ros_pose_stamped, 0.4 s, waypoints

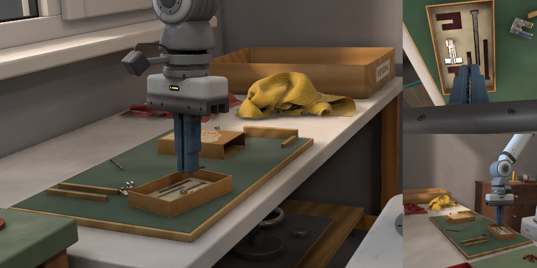R 422 15 56, 1 8 -100, 97 -25 -1, 3. Camera -14 791 321, 46 -86 -25, -89 -46 -6
pose: {position: {x: 0.4222, y: 0.0154, z: 0.0561}, orientation: {x: -0.791, y: -0.611, z: -0.029, w: 0.027}}
gripper: {position: 0.0027}

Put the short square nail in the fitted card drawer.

pose: {position: {x: 0.4218, y: 0.0142, z: 0.0346}, orientation: {x: -0.791, y: -0.610, z: -0.029, w: 0.027}}
gripper: {position: 0.0047}
